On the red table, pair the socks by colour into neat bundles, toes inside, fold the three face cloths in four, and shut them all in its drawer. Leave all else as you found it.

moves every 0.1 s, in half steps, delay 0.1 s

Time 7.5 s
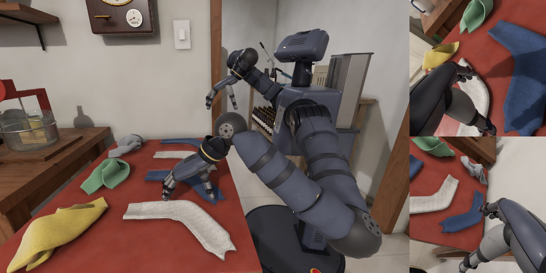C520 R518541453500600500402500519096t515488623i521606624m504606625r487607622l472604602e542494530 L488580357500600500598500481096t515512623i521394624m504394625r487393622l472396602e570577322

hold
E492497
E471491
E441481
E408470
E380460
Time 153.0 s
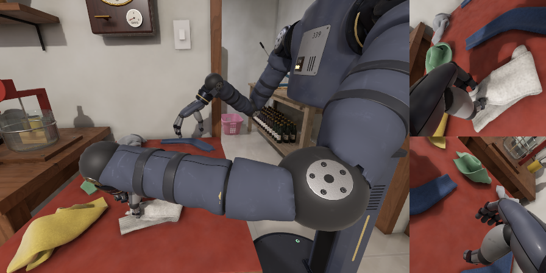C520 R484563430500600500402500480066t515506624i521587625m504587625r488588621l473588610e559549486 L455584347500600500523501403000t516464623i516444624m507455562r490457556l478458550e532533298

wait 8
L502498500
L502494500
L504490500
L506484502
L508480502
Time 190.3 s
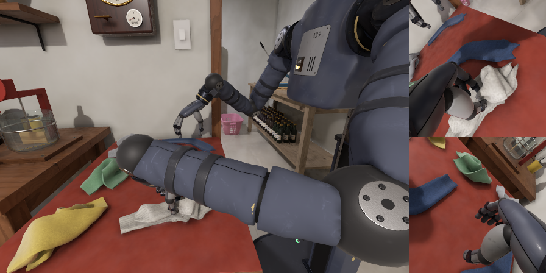C520 R484563430500600500402500480066t515506624i521587625m504587625r488588621l473588610e559549486 L479583349500600500485500401008t515469624i515437626m507457574r490460565l478461559e541535290

Lt500503500i500497500
Li500497500
hold
hold
Lt500503500i500497500
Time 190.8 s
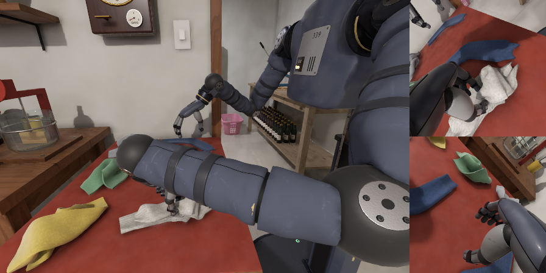C520 R484563430500600500402500480066t515506624i521587625m504587625r488588621l473588610e559549486 L479583349500600500485500401012t515472624i515434626m507457574r490460566l478461560e541535290

hold
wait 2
Lt500503500i499497500
Lt500503500
Li500497500
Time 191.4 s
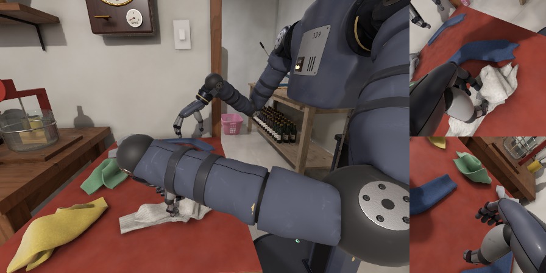C520 R484563430500600500402500480066t515506624i521587625m504587625r488588621l473588610e559549486 L479583349500600500485500401017t515476624i515431626m507457574r490460566l478461560e541535290

hold
Lt500503500i500497500
Li500497500
hold
Lt500502500
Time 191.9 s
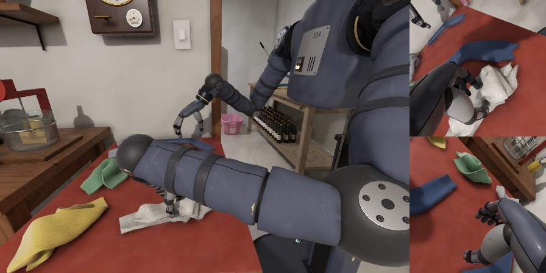C520 R484563430500600500402500480066t515506624i521587625m504587625r488588621l473588610e559549486 L479583349500600500485500401023t515479624i515426626m507457574r490460566l478461560e541535290

hold
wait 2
L500494500i500499500
L500486500t501503500i500497500
L500474498
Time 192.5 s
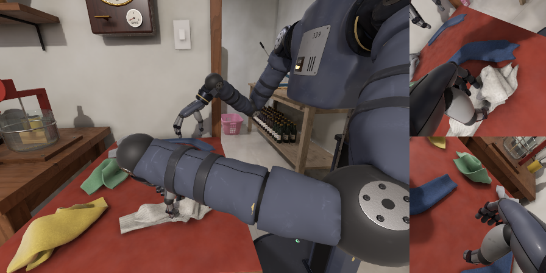C520 R484563430500600500402500480066t515506624i521587625m504587625r488588621l473588610e559549486 L479582349500600500485500401025t515481624i515425626m507457574r490460566l478461560e541535290

L502466498t501504500i500497500
L502460496t500503500i500497500
L504460496t500503500i500497500
L510466495500498500500t500503500i500497500
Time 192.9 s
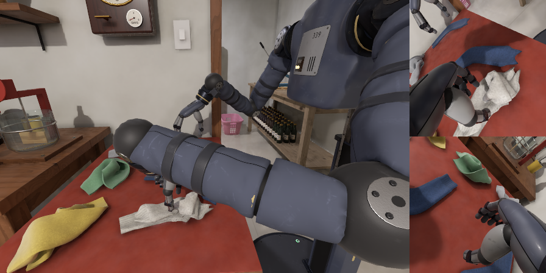C520 R484563430500600500402500480066t515506624i521587625m504587625r488588621l473588610e559549486 L479574349500600500485500401031t515485624i515421626m507457574r490460566l478461560e540533288

L520472493500494500500t500503500i500497500
L532476490500490500500t500503500
L541478490500488500500t500503500i500497500
L550482491500486498500
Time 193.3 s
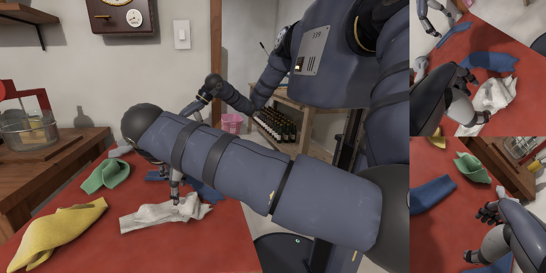C520 R484563431500600500402500480066t515506624i521587625m504587625r488588621l473588610e559549486 L484569347499600500490500401036t515488624i515418626m507457574r490460566l478461560e543532284

L550486493500486498500t500503500i500497500
L546496497500488500500
L540506500500488500500t500503500i500498500
L536516500500490500500
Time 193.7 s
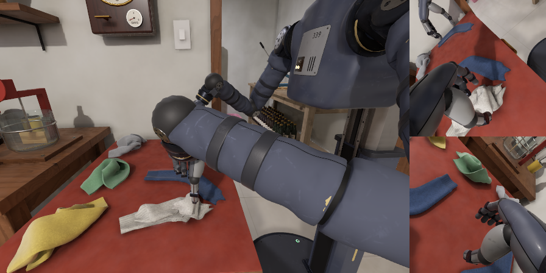C520 R484563430500600500402500480066t515506624i521587625m504587625r488588621l473588610e559549486 L495567346500600500501500400041t515491624i515415626m507457574r490460566l478461560e554531276

L530520500500492500500i500499500
L522518501502494500500
L512512501502496500500
L506506500
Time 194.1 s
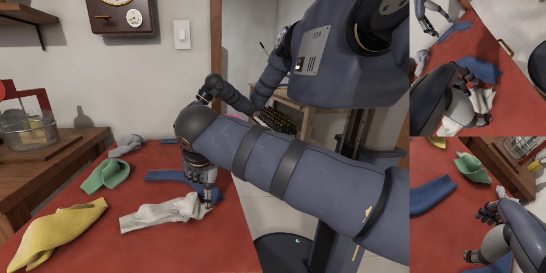C520 R484563430500600500402500480066t515506624i521587625m504587625r488588621l473588610e559549486 L500571346500600501506501400042t515493624i515414626m507457574r490460566l478461560e560532274

hold
hold
hold
L500502504498500504500t500497500i500502500l500500499
L504504508499500510500t500492500i500507500m500500498r500500498l501499498
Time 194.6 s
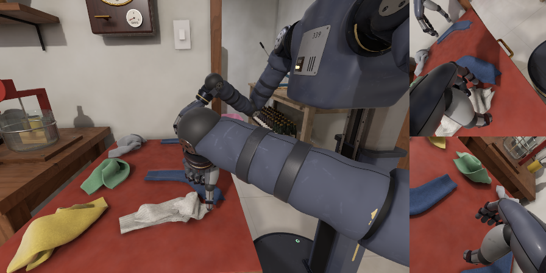C520 R484563430500600500402500480066t515506624i521587625m504587625r488588621l473588610e559549486 L500571346499600500506501400042t515493624i515414626m507457574r490460566l478461560e560532274

L509510514499502520500t500495500i500504500m499500500r499500500l501500500
L511516515498504528500t500496500i500503500r500500499
L511520517498504534500i500503500r500500501l500500501
L509524518498504536500
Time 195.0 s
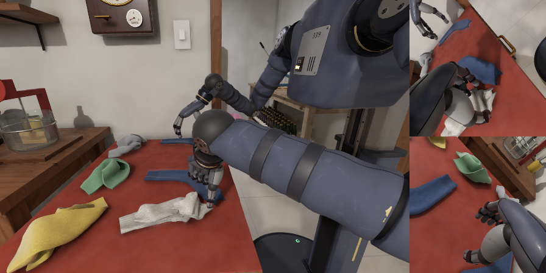C520 R484563430500600500402500480066t515506624i521587625m504587625r488588621l473588610e559549486 L501573349483599499504500400034t515487624i515419626m506457574r490460565l479461559e566533272

L507526516498502532500t501493499i501508499m501500498r500500499l500500498
L505528514499502526500t500496500i500503500m500500501r500500501l501500500
L502530508499500522500t500496500i500505500m501500500r500500499l501500500
L498530506499500518500t499500500i499499500m500500501r500500501l500500501
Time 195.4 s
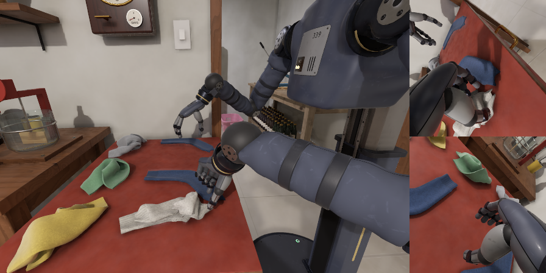C520 R484563430500600500402500480066t515506624i521587625m504587625r488588621l473588610e559549486 L501579352462593499502500400026t515482624i515425625m506457573r490460566l479461559e574535272

L496528504501500514500
L494526502501500510500
L494520500i500499500
L496512500
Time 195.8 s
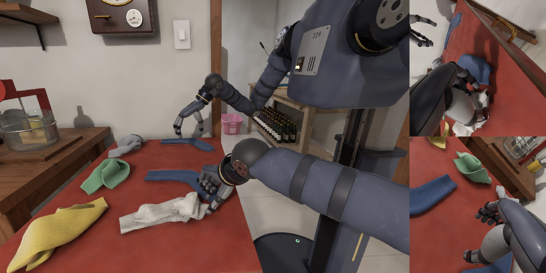C520 R484563430500600500402500480066t515506624i521587625m504587625r488588621l473588610e559549486 L500585352454589499503500400026t515482624i515425625m506457574r490460566l479461560e576537274

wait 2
L500500500
hold
Lt500497500i500502500
Lt501496500i501504500r500500499
Lt500498500i500502500r500499500
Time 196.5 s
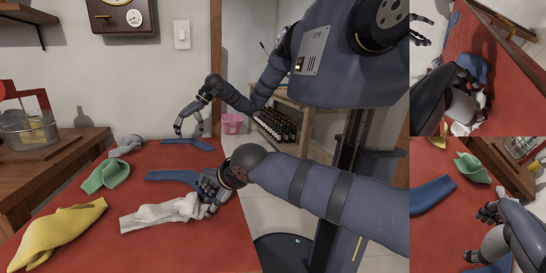C520 R484563430500600500402500480066t515506624i521587625m504587625r488588621l473588610e559549486 L500586352454589499503500400025t515481624i515425625m506457574r490460566l479461560e576537274

Lt500496500i500504500r500500499
Lt500498500i500502500r500500501
Li500503500r500501500
Lt501493499i501508499m500500498r500500498l500500498
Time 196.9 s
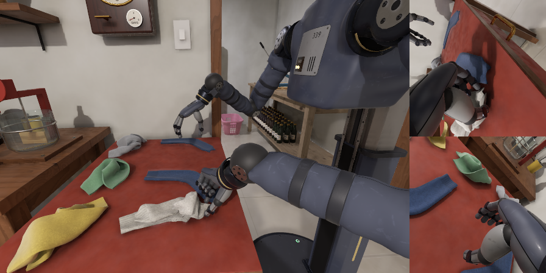C520 R484563430500600500402500480066t515506624i521587625m504587625r488588621l473588610e559549486 L500586352454589499503500400020t515477624i515429625m506457574r490460566l479461560e576537274

Lt500499500i500502500m500500501r500500499l501500500
Lt500494499i500506499m500500499r500499499l500500499
Lt499502500i499499500m500500501r500500501l500500501
Lt500496500i500505499m500500499
Lt501492499i501509498m500500497r500500497l501499498
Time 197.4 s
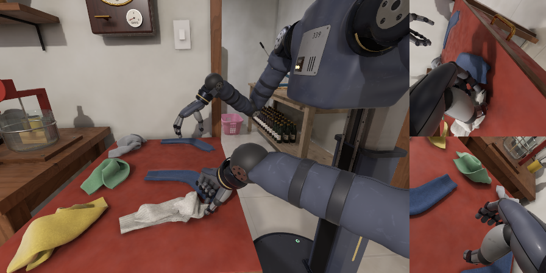C520 R484563430500600500402500480066t515506624i521587625m504587625r488588621l473588610e559549486 L500586352454589499503500400013t515474623i515434625m506457573r490460565l478461559e576537274

Lt501489498i501511497r500500497
Lt500490497i501510497m500500497r500500497
Lt500492498i501507498m500500497r500500497l500500498
Lm500500497l500500498
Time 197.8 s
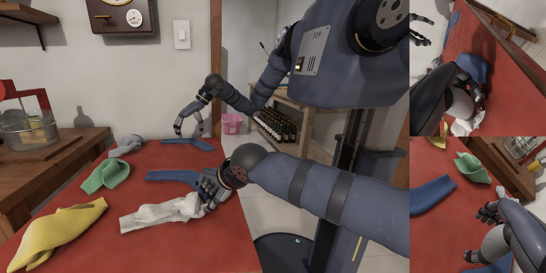C520 R484563430500600500402500480066t515506624i521587625m504587625r488588621l473588610e559549486 L500586352454589499503500400000t516463622i517445622m506457568r490460561l479460556e576537274

Lm500500497r500500497l500500498
Lt500494499i500505499m500500497r500500497l500499498
Li501506499m500500497l500499498
Lt500494498r500499498l500499498
Lt500493498i501508498m500499498r500499498l500499498
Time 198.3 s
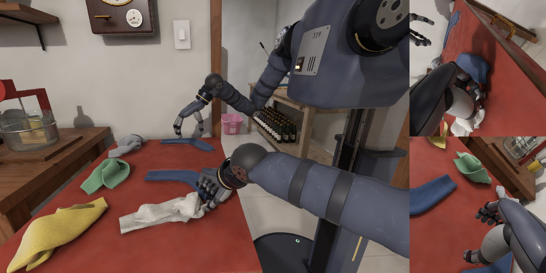C520 R484563430500600500402500480066t515506624i521587625m504587625r488588621l473588610e559549486 L500586352454589499503500400000t516463622i517445623m507457565r490460558l478459553e576537274

Lt501492498l500499498
Lm500499499r499499499
Lt501491498i501509497m500499499
Lt501491497r500498499
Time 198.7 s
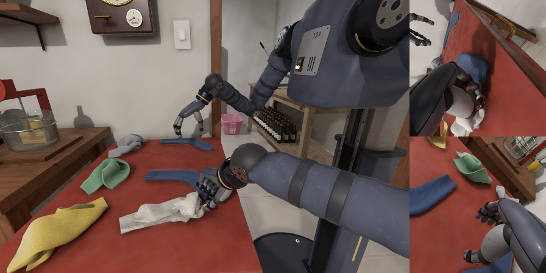C520 R484563430500600500402500480066t515506624i521587625m504587625r488588621l473588610e559549486 L500586352454589499503500400000t515462623i516445624m507456563r490458556l478458551e576537274

Li502510497
Lt501490497
hold
Li501511496
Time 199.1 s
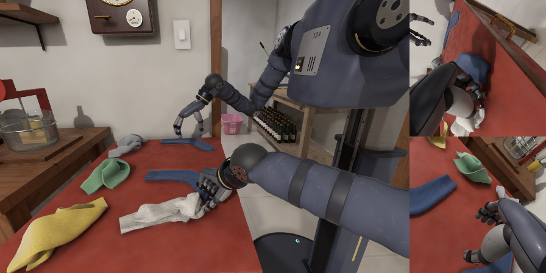C520 R484563430500600500402500480066t515506624i521587625m504587625r488588621l473588610e559549486 L500586352454589499503500400000t515462623i516445625m507455562r490457556l478458551e576537274

Lt501490497
hold
Lt502489497i502512496
Lt502489496
Li502512495
Lt502488496i502513495
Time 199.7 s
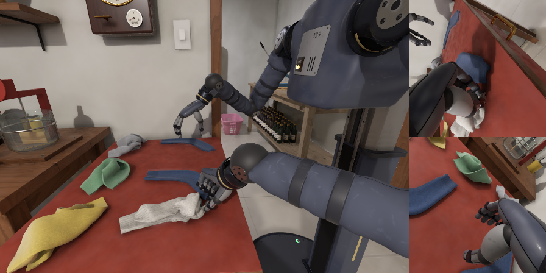C520 R484563430500600500402500480066t515506624i521587625m504587625r488588621l473588610e559549486 L500586352454589499503500400000t515462623i516446625m507455562r490457556l478458551e576537274

hold
hold
L502496498500502500500
L506494496
L512486491500506498500
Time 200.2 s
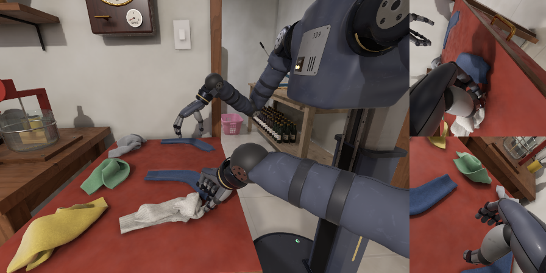C520 R484563430500600500402500480066t515506624i521587625m504587625r488588621l473588610e559549486 L500585352454589499502500400000t515462624i516446625m507455562r490457556l478458551e576536273

L515480489500508496500
L517474487500510494500
L517470487499510490500
L515466487499512486500
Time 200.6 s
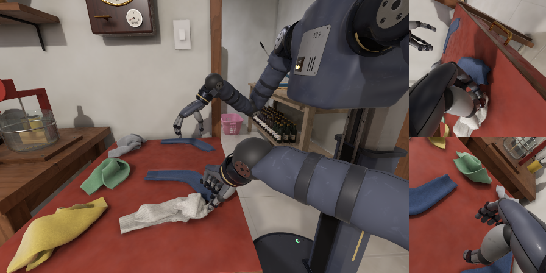C520 R484563430500600500402500480066t515506624i521587625m504587625r488588621l473588610e559549486 L503581350457590501496500400000t515462624i516446625m507455562r490457556l478458551e575530268

L513466487499512484500
L511466487499512482500
L509464489499510480500
L505466490497510478500
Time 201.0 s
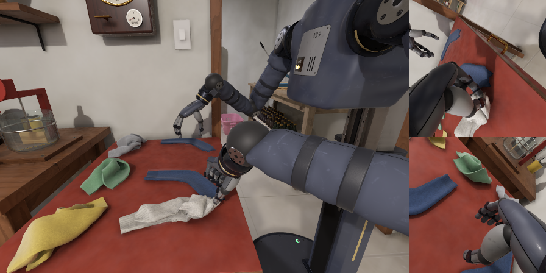C520 R484563430500600500402500480066t515506624i521587625m504587625r488588621l473588610e559549486 L507574347468595504487500401000t515462624i516446625m507455562r490457556l478458551e571526266

L504470492497510478500
L502478496497506484500
L502486498497504490500
L502494498500502494500
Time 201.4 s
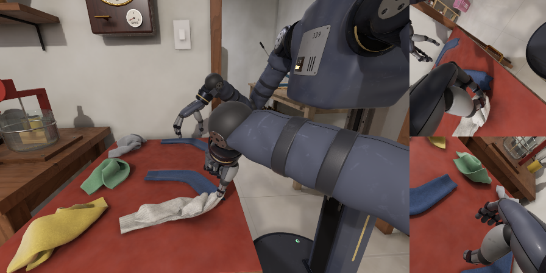C520 R484563430500600500402500480066t515506624i521587625m504587625r488588621l473588610e559549486 L508568346481598503482500402000t515462624i516446625m507455562r490457556l478458551e566525267

hold
hold
hold
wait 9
L496498500498500496500
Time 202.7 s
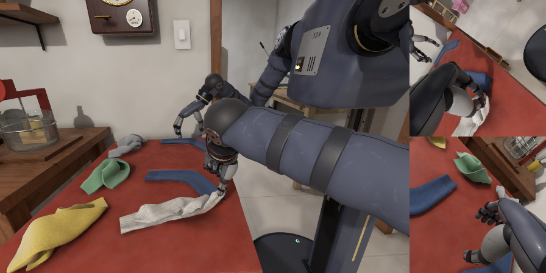C520 R484563430500600500402500480066t515506624i521587625m504587625r488588621l473588610e559549486 L508568345482598504481500402000t515462624i516446625m507455562r490457556l478458551e565525267

L492496500497500490500
L482494503497500482500
L474492503495500476500
L468490504494502470500
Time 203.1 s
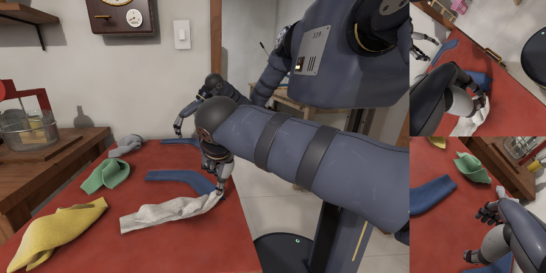C520 R484563430500600500402500480066t515506624i521587625m504587625r488588621l473588610e559549486 L506567346492600502481500402000t515462624i516446625m507455562r490457556l478458551e558527270

L468492504494502468500
L466494504494502468500
L466498504492500468500
L466502504492500470500
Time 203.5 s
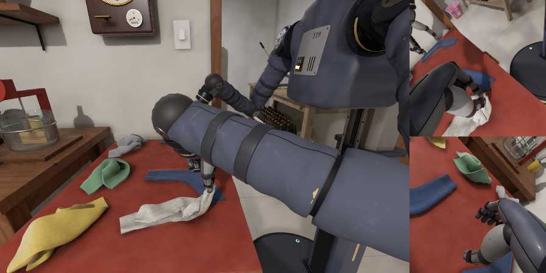C520 R484563430500600500402500480066t515506624i521587625m504587625r488588621l473588610e559549486 L500565346515599497480500402000t515462624i516446625m507455562r490457556l478458551e545528279

L466508504494500472500
L466512506495498474500
L466516506495498474500
L468518504495500476500
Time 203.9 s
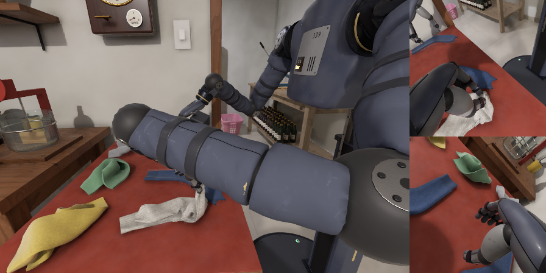C520 R484563430500600500402500480066t515506624i521587625m504587625r488588621l473588610e559549486 L493567347535593493481500402000t515462624i516446625m507455562r490457556l478458551e534528289

L468520504495500478500
L470522504495498480500
L472522506495498482500
L474520505497498484500
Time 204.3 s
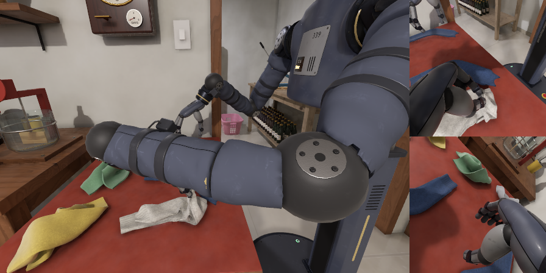C520 R484563431500600500402500480066t515506624i521587625m504587625r488588621l473588610e559549486 L487571348550586490482500402000t515462624i516446625m507455562r490457556l478458551e526527299

L476522503497498486500
L476524503497498486500
L476526503497498488500
L480524503497498490500
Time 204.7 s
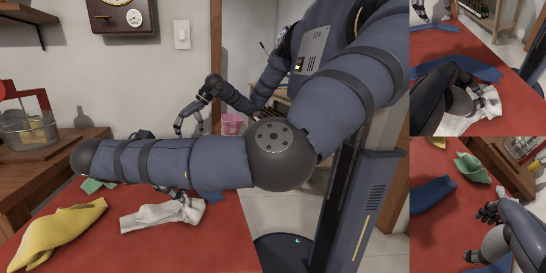C520 R484563430500600500402500480066t515506624i521587625m504587625r488588621l473588610e559549486 L482576349560579490483500401000t515462624i516446625m507455562r490457556l478458551e519525310

L484520503498498494500
L490514501500498496500
L496510500
L498504500
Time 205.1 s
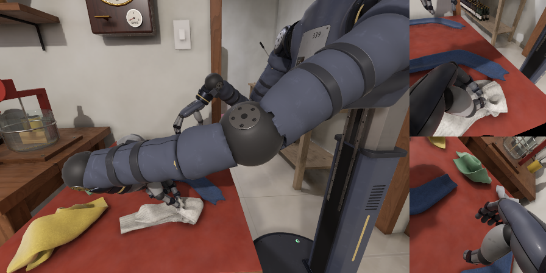C520 R484563431500600500402500480066t515506624i521587625m504587625r488588621l473588610e559549486 L480580349564576490485500401000t515462624i516446625m507455562r490457556l478458551e515523318

hold
hold
L500500500
hold
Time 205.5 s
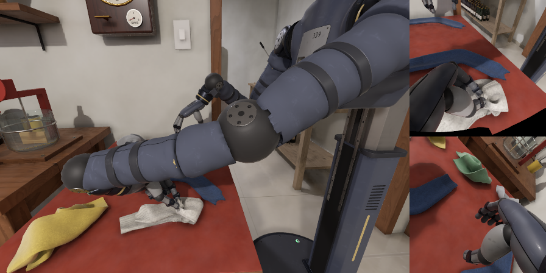C520 R484563431500600500402500480066t515506624i521587625m504587625r488588621l473588610e559549486 L480580349564577490485500401000t515462624i516446625m507455562r490457556l478458551e515522318

L496504500500500504500
L494508500500500508500
L492510500501498510500
L492510500503498510500
hold
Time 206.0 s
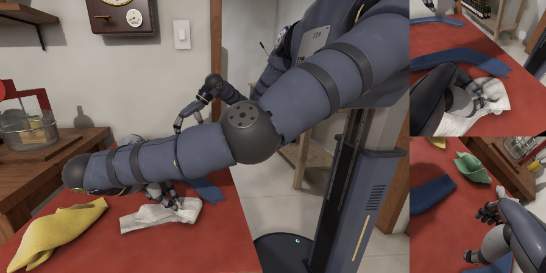C520 R484563431500600500402500480066t515506624i521587625m504587625r488588621l473588610e559549486 L478582349559580491485499401000t515462624i516446625m507455562r490457556l478458551e516523317

hold
L500502500
hold
L500500500
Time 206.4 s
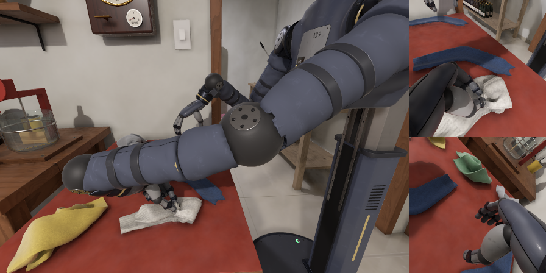C520 R484563431500600500402500480066t515506624i521587625m504587625r488588621l473588610e559549486 L478583349558581492485500401000t515462624i516446625m507455562r490457556l478458551e516523317

hold
Lt501491497i502509497m500500502r499501502l500501501
Lt500498499i500500499m500501507r500501504l501501503
Lt500503500i499495500m500500507r500503507l501502507
Lt500504501i499494501m500501509r500502508l500502504
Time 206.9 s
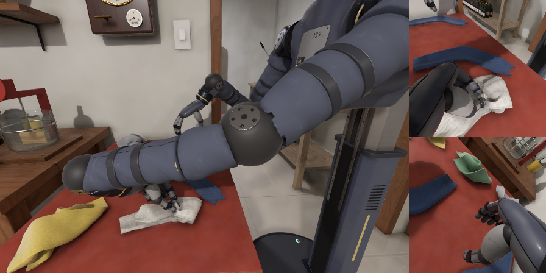C520 R484563430500600500402500480066t515506624i521587625m504587625r488588621l473588610e559549486 L477583349558581491485500401000t515463624i516444625m507456568r490459560l479459554e516523317

Lt500504501i499495501l500501502
Lt500505501i499495501r500500502l500500502
Lt500503500i500497500r500500501
Lr500500501
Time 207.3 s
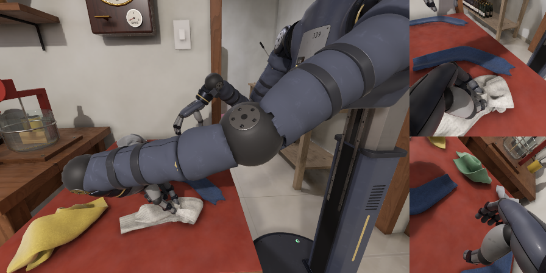C520 R484563430500600500402500480066t515506624i521587625m504587625r488588621l473588610e559549486 L477583349558581492485500401006t515468625i515438626m507456574r490460565l478460558e516523317

Ll500500501
Lt500503500i499498500
hold
Lt500502500l501500501
hold
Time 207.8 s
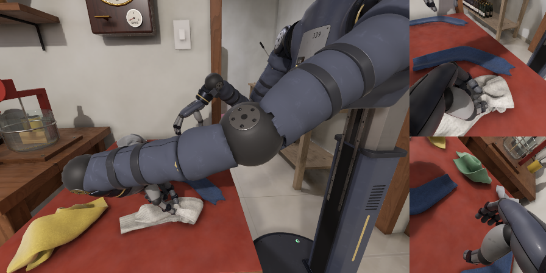C520 R484563430500600500402500480066t515506624i521587625m504587625r488588621l473588610e559549486 L477583349558581492485500401009t515471624i515436626m507456574r490460566l478460559e516523317

Lt500503500i500497500
hold
hold
hold
Lt500502500i500497500
